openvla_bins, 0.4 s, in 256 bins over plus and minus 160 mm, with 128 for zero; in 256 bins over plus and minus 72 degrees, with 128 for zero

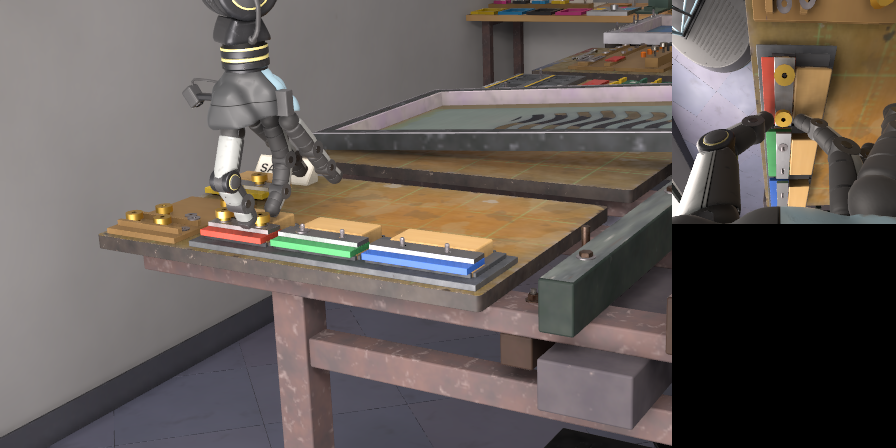R -98 -25 1433, 7 95 30, 59 -29 76, 26, tips 0 -26 176, 30 124 157, 0 24 178, -30 122 159. Base. Camera 431, -6 -96 -28

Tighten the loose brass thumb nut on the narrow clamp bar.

128 128 128 128 132 129 33 128 132 128 128 128 128 128 125 128 128 128 128 128 128 128
